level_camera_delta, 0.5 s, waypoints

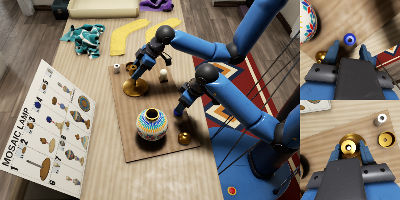R -70 735 755, -57 82 -6, -10 0 100, 48. L 131 764 592, -23 96 18, 60 0 80, 56. Base. Camera 848, 0 78 63, 100 0 0

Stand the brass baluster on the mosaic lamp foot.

R499557500500500499490 L499500500500500500500 B501500501
